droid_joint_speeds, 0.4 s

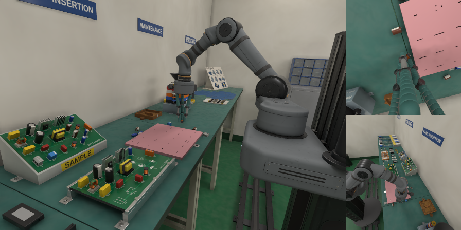R joints 81 -67 37 93 -16 58 126, 474 -253 47, 0 0 -100, -41 91 0, 17. Torso joints 661. Base. Camera 152 669 353, 36 -89 -28, -92 -39 5

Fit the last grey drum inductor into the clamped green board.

[-0.15, -0.18, -0.09, 0.04, -0.13, 0.37, -1.09, 0.89, 0.000, 0.000, 0.000, 0.000]
